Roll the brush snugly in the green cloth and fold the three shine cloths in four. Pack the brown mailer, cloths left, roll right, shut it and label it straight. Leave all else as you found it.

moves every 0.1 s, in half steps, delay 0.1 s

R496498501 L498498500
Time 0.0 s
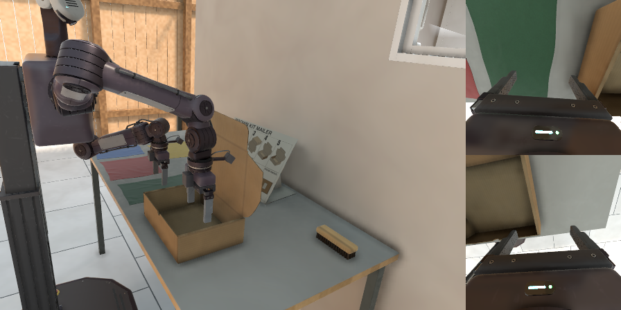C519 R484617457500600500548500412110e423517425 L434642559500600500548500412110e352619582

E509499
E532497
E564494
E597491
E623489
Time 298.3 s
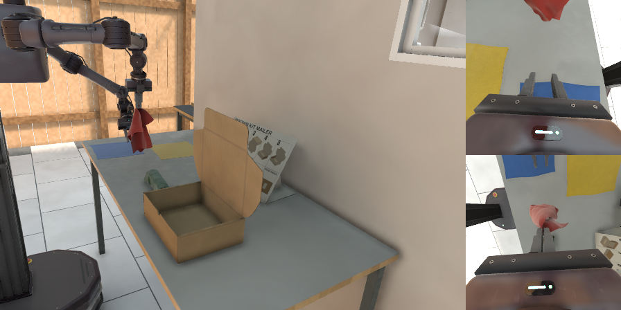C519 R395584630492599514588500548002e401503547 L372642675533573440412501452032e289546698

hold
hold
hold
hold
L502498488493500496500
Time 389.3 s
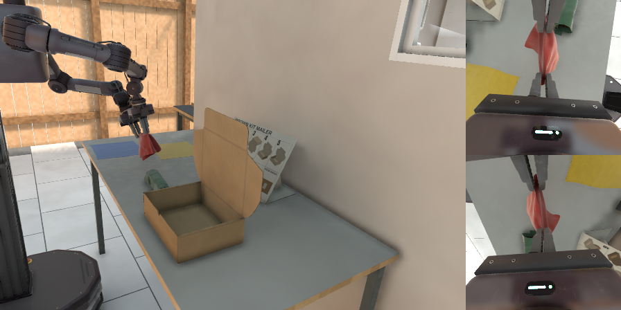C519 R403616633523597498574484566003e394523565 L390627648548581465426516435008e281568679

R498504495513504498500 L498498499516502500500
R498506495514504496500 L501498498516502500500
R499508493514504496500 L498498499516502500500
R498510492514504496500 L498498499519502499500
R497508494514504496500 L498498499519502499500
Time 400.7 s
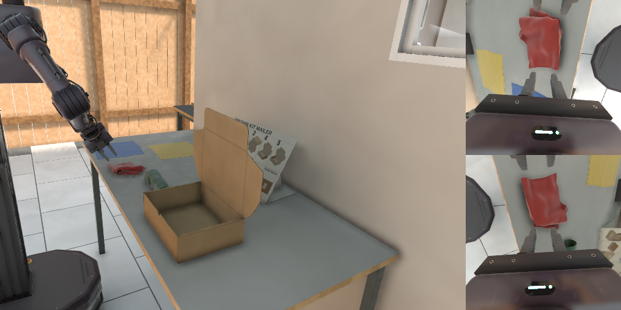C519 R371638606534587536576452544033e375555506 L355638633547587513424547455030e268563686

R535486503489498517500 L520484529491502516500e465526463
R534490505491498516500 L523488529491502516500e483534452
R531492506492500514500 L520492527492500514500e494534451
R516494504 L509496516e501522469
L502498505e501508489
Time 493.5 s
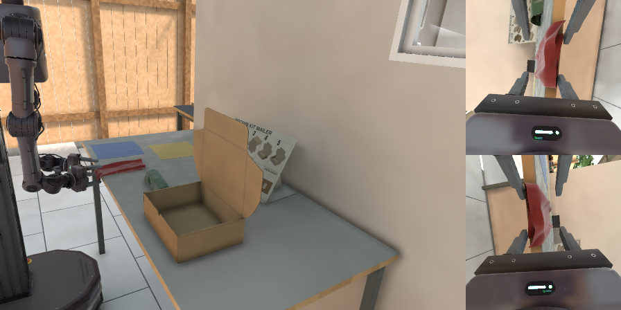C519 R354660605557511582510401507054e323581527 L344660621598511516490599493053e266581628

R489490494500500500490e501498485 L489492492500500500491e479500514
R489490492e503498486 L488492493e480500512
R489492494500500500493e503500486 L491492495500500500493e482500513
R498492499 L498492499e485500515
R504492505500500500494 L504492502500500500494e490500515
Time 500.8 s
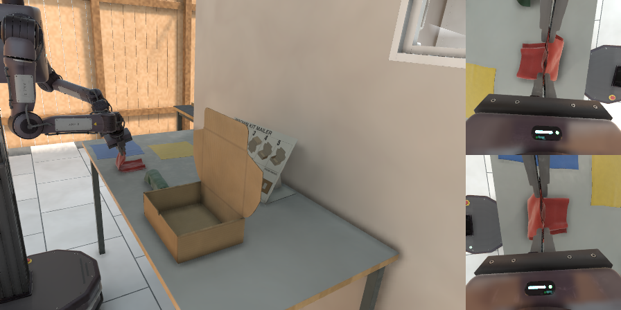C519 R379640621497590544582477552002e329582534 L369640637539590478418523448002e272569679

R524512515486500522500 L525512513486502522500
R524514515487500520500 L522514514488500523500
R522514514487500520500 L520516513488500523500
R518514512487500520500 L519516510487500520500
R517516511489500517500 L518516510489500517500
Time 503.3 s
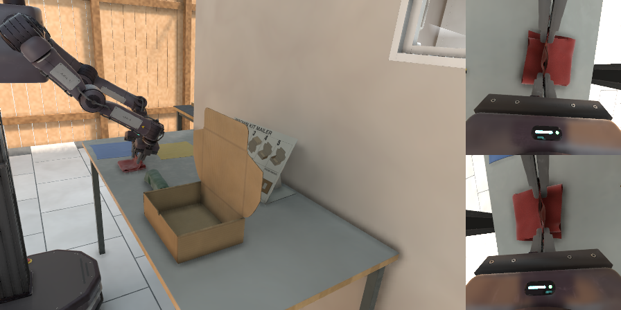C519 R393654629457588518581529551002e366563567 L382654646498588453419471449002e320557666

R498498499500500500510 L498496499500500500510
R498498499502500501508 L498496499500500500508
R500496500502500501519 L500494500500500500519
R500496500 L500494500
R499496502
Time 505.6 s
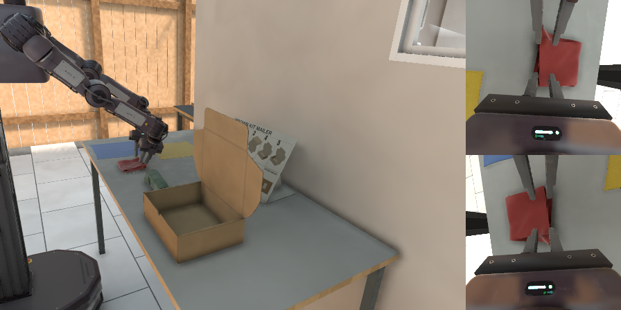C519 R398653633458589520581526552021e370559570 L389653649500589454418474449021e327551662

R513472500510500485500 L497474510509500484500
R514466492511500483509 L496466512509500484509
R516466484511502483500 L496464516509500484500
R513466480510500485506 L495466518510502482508
R511470479509500487500 L489470517508500486500
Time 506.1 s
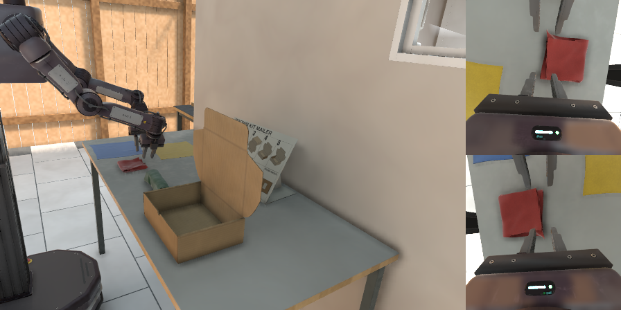C519 R404646632474592529585507553036e362569560 L390645655515592463416493447036e305564673

R507474479506500489505 L484472516506500489506
R503476477505500491500 L482476516506500489500
R504478475505500491505 L479478514505500491504
R501482473507500492500 L475482512507500492500
R499484472506500494503 L476484510507500492504
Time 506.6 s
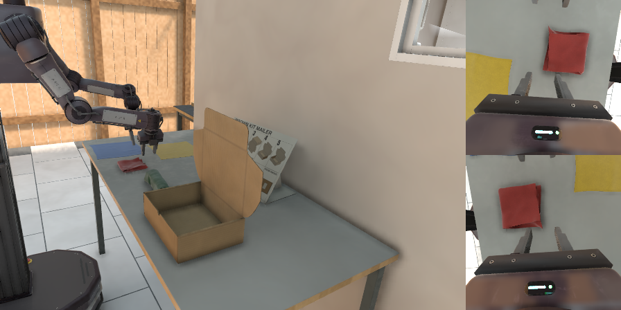C519 R406639626483592535585496553046e356574554 L385639659524592469416504447046e293566678

R498486474503500495500 L477486508504500493500
R499488477503498495500 L480488507503500495500
R499494486 L486494504
hold
hold
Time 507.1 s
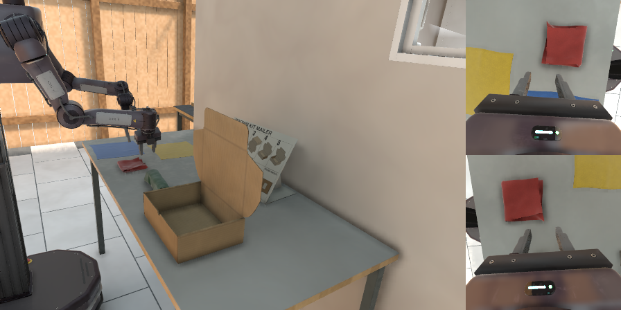C519 R406636621486592537584491554049e353576550 L380636661529592472416510447050e286567679

hold
L499498497
hold
L499498497
L501500498
L503500499
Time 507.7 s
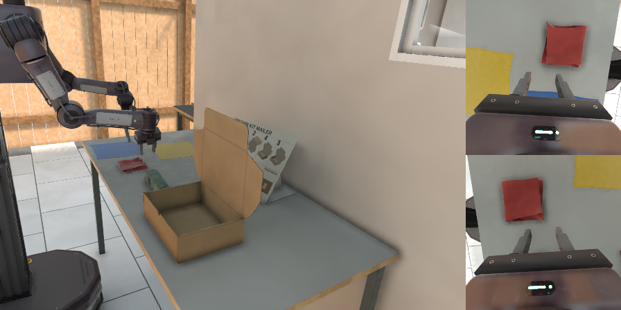C519 R406637621486592537584491553049e353576550 L381636661529592472416510447050e286567679

hold
hold
hold
B500502500
B500508500
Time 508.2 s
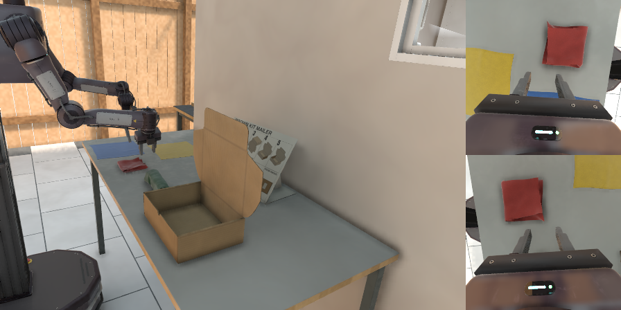C519 R406637621486592537584491553049e353576551 L381637661529592472416510447050e287567679

B500517500
B499528500
B499537500
B499545500
B499551500
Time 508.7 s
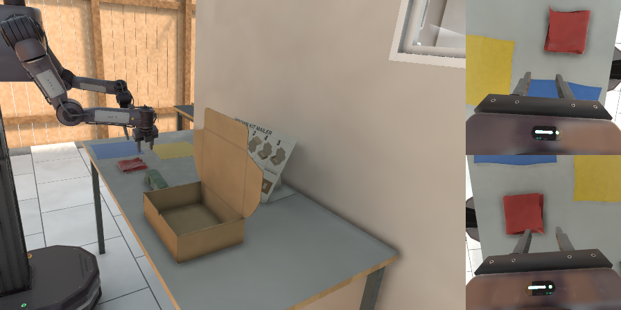C519 R398637635486592537584491553049e345576565 L373637676528592472416510447050e278567694

B499555500
B499557500
B498558500
B498558499
B499555499
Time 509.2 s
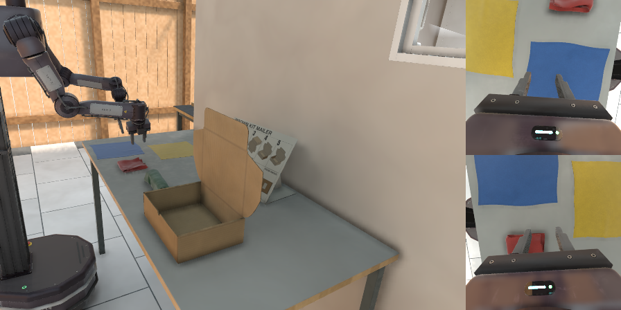C519 R382637663486592537584491553049e329576592 L357637703529592472416510447050e263567721

B499550500
B499543500
B499535500
B500527500
B500517500
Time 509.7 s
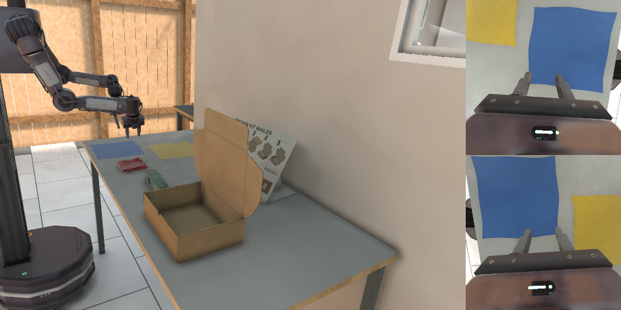C519 R371637683486592537584491553049e318576611 L346637723529591472416510447050e252567740

B500507500
hold
hold
hold
hold
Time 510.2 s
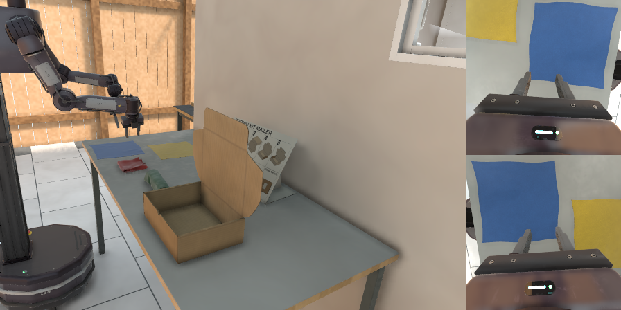C519 R371637683486592537584491553049e317576613 L346637723528592472416510447050e251567742

hold
hold
hold
hold
hold
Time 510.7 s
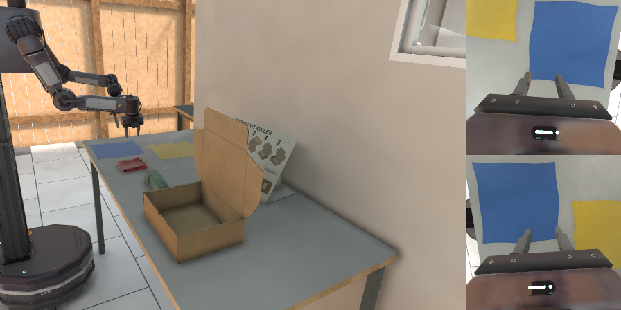C519 R370637684486592537584491553049e317576613 L345637724529592472416510447050e251567742

R485506485496500498497 L486506488503500504497
R473514474490502497500 L472514480507500508493
R465520468488502496500 L464520474509502509500
R464524465486502497500 L462524473510502510491
R464532465484504496500 L462532473512500511500
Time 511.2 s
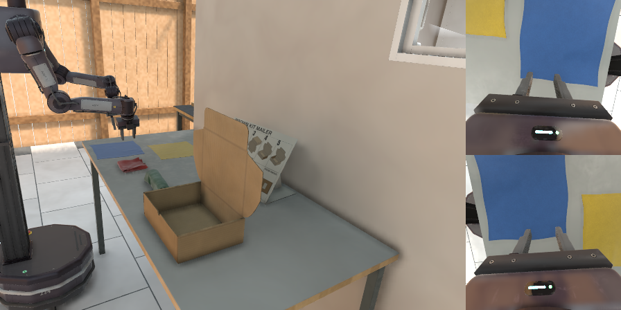C519 R364641678489595529585493553046e311579608 L339641719522595477415507448039e249568741

R469538469484504496489 L468536476511500513497
R475542475484502496500 L474540481511502513500
R483542482484502496500 L480542487511502513500
R486544488486502497500 L485544490509500512500
R489544492488500498500 L488544493509500509500
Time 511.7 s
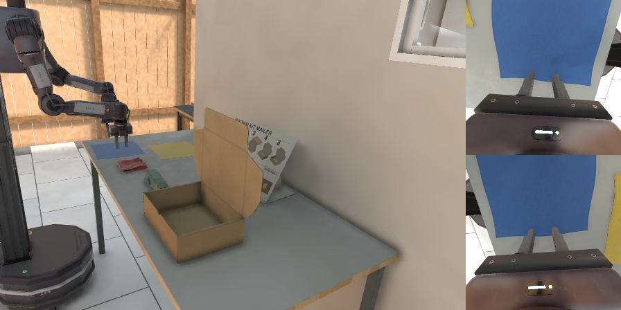C519 R358653672493599515586498551035e309580602 L332653715510599487414502449036e251570737

R492542493490500497500 L491540495507500508500
R495534497492500498500 L495534497505500507500
R496520498495500497500 L497520496
L498506499502500501500
hold
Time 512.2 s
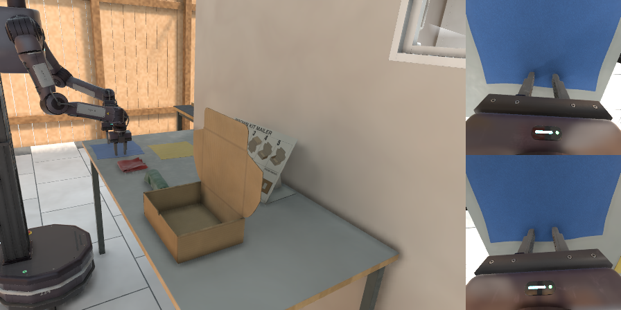C519 R357661671495600508586500551035e312579601 L331660714505599491414500449036e255571734

hold
hold
R498500499 L498502499
R498502499 L498504499
R498502499 L499504497
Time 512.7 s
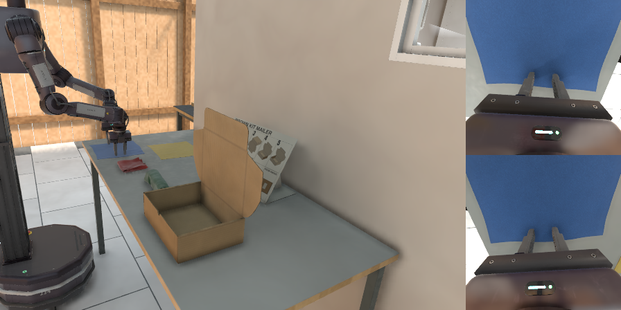C519 R357661671495600509586500551035e312579601 L331661714505599491414500449036e255571734

L499504497
R498500499 L498504499
R498502499500500500494 L498504499500500500490
R500502500 L498504499500500500490
L498504499500500500490
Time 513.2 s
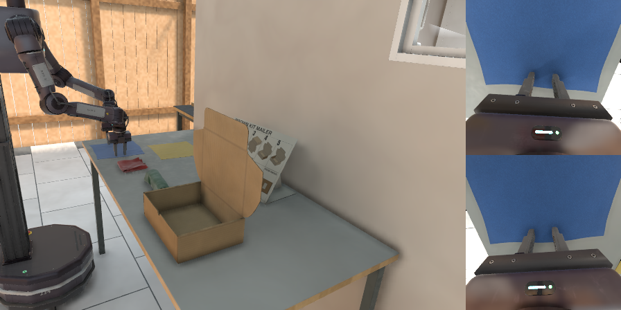C519 R357661671495600509586500551035e312579601 L331661714505600491414500449036e255571734

R498502499500500500490
hold
R498502499500500500504
L496504498500498500497
hold
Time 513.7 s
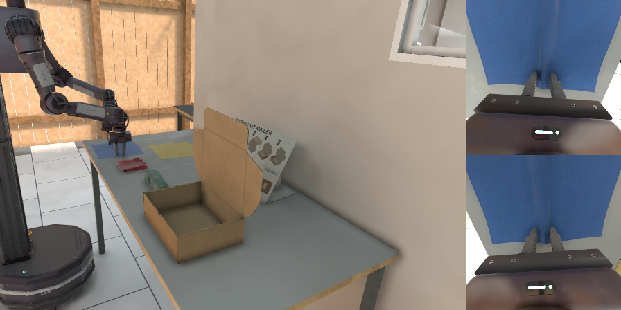C519 R357661671495600508586500551026e312579601 L331661714505600492414500449024e255571734

R498502499500500500494 L496504498500500500497
R498502499500500500490
R496502498500500500490
R496502498500500500490
hold
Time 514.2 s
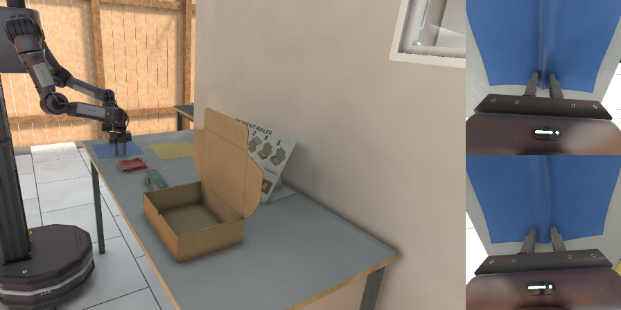C519 R357661671495600508586500551022e312579601 L331661714505600492414500449021e255571734

R498502499502500501490
R498502499502500501497 L498504499500500500495
R498504499500500500506
hold
R496502498 L498506499
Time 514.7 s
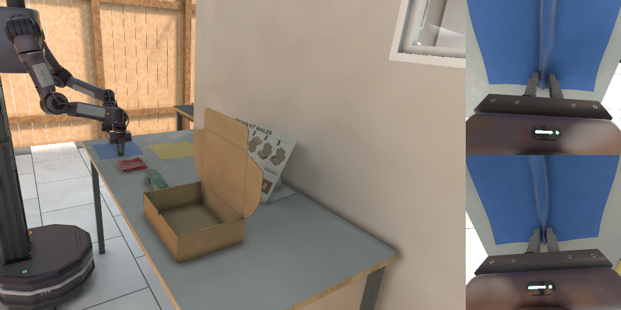C519 R357661672495599509586500551018e312579601 L331661714505600492414500449021e255571734

hold
L496504498
hold
hold
R496504498
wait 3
R497502496
hold
R498504499
hold
hold
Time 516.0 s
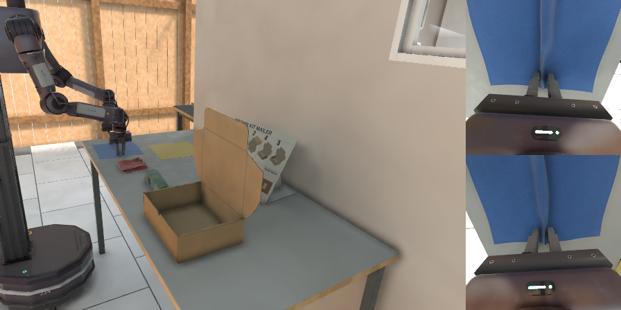C519 R357661671495599509586500551018e312579601 L331661714505600492414500449016e255571734

hold
L496506498
R497502496
hold
R498504499 L496504498
hold
hold
hold
R496502498
hold
L496506498
hold
R498504499 L496504498
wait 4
